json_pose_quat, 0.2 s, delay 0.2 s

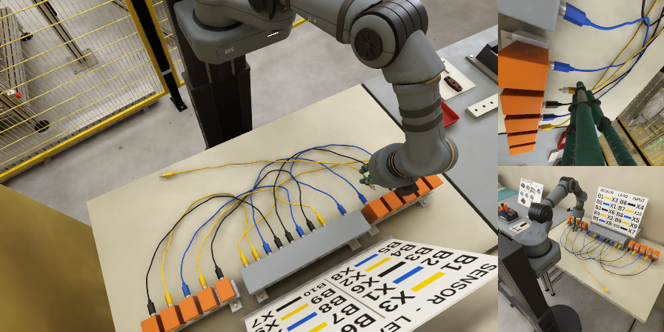R 566 206 934, -27 12 -96, -48 -88 2, 19. Base. Camera 730 -228 1683, -42 17 -89, 44 90 -4
{"arm": {"position": [0.566, 0.206, 0.934], "rotation": [0.026, -0.958, 0.247, 0.145], "gripper": 0.019}, "base": [0.000, 0.000, 0.000]}

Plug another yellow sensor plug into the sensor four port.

{"arm": {"position": [0.578, 0.206, 0.933], "gripper": 0.010}}
